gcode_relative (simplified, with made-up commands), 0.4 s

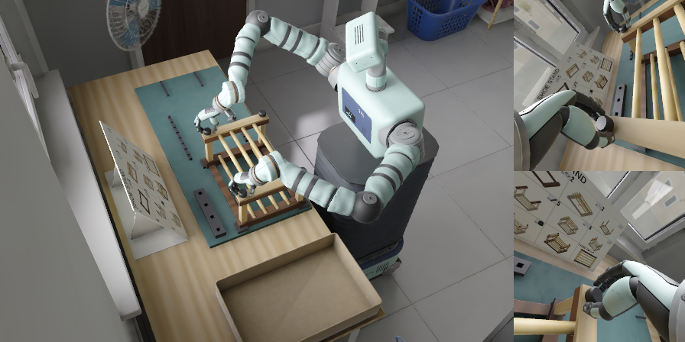R 600 -214 204, -1 -1 -100, 88 -48 0, 30, tips 13 18 104, 18 62 106, 3 61 105. L 599 95 204, 0 1 -100, -73 69 1, 31, tips 11 -18 105, 18 -62 105, 4 -61 105. Base. Camera 1005 1002 1489, -29 -58 -76, -90 43 1

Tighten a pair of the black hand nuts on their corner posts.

T1 G91 G1 X-1.1 Y-0.1 Z0.0 A0.1 B0.3 C48.6 S32.3
T1 M100 (middle) 0.0 1.4 0.1
T2 G91 G1 X-0.2 Y-1.1 Z-0.8 A0.1 B0.2 C48.5 S32.5
T2 M100 (thumb) 0.9 1.1 0.0
